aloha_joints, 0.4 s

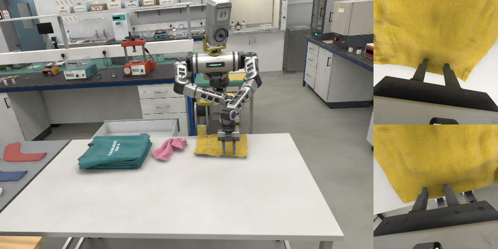R joints 80 -1 -106 78 83 -72 86, 403 71 817, 0 0 -100, -8 -100 0, 38. L joints 82 0 -114 38 -79 63 34, 598 57 818, 12 -1 -99, 7 100 0, 39. Torso joints 418. Base. Camera 1835 15 1571, -90 -12 -42, -9 99 -8
[1.436, 0.004, -1.994, 0.661, -1.385, 1.106, 0.595, 0.35, 1.400, -0.021, -1.855, 1.358, 1.454, -1.264, 1.502, 0.35, 0.418, 0.000, 0.000, 0.000]

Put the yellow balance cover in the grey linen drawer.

[1.427, -0.004, -1.993, 0.643, -1.385, 1.105, 0.585, 0.35, 1.387, -0.025, -1.860, 1.344, 1.447, -1.256, 1.496, 0.35, 0.418, 0.000, 0.000, 0.000]
